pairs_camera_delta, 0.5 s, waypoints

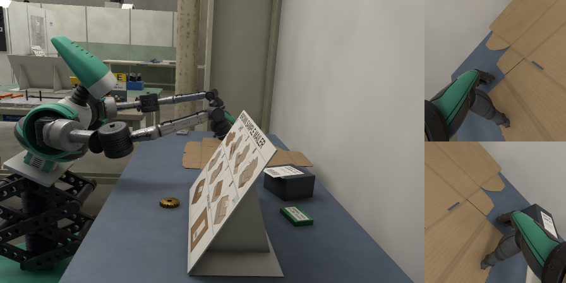R 79 103 1238, -14 96 23, 98 10 18, 96, tips 15 -12 123, 21 106 124, 4 107 125, -13 107 122, -28 104 102. L 71 -21 1702, -15 95 27, -98 -17 7, 96, tips 15 12 123, 21 -106 124, 4 -106 125, -13 -107 122, -28 -104 102. Base. Camera 1232, 6 -97 -26

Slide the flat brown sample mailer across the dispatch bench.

R: position x=-29 y=-1 z=+9 rotation rx=-0.1 ry=-0.3 rz=+0.3 thumb thumb_x=+0 thumb_y=+0 thumb_z=+0 index index_x=+0 index_y=+0 index_z=+0 middle middle_x=+1 middle_y=-2 middle_z=+1 ring ring_x=+0 ring_y=+0 ring_z=+0 | L: position x=-29 y=+4 z=-10 rotation rx=+0.0 ry=-0.2 rz=+0.7 thumb thumb_x=+0 thumb_y=+0 thumb_z=+0 index index_x=+0 index_y=+0 index_z=+0 middle middle_x=+1 middle_y=-1 middle_z=+0 ring ring_x=+0 ring_y=+0 ring_z=+0 little little_x=+0 little_y=+0 little_z=+0 | base forward=+0 left=+0 turn_left=+0.0
